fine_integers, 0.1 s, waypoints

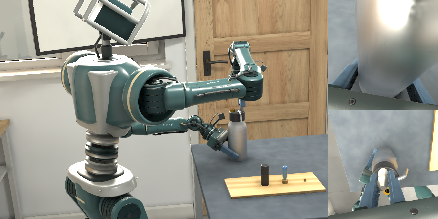R 526 -127 228, 0 -1 -100, -45 -89 0, 17. L 510 -122 27, 38 -78 -49, -90 -43 0, 74. Base. Camera -828 -1469 822, 56 77 -30, 79 -61 -6
52574,-12671,22847,30490,-7337,56,1733,51041,-12197,2723,19730,-12388,11530,7398,0,0,0

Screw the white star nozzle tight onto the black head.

52549,-12639,22844,24264,-19885,47,1142,51111,-12148,2751,19746,-12389,11515,6447,-49,54,-10
